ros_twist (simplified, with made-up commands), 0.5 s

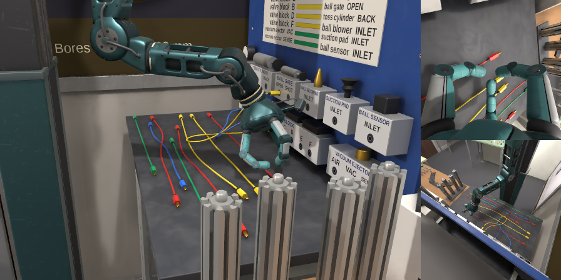R 390 -201 44, 11 -57 -82, -77 -57 29, 21, tips 0 -19 137, 16 9 136, -16 9 136. Base. Camera 55 -895 375, 25 91 -34, 97 -26 1

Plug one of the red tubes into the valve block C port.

twist: {linear: {x: 0.029, y: -0.045, z: -0.072}, angular: {x: 0.10, y: 0.02, z: 0.00}}
gripper: {position: 0.021}
thumb: {thumb_x: 0.000, thumb_y: 0.004, thumb_z: 0.000}
index: {index_x: -0.003, index_y: -0.001, index_z: 0.001}
middle: {middle_x: 0.000, middle_y: 0.000, middle_z: 0.000}
cmd_vel: {linear: {x: 0.000, y: 0.000}, angular: {z: 0.000}}
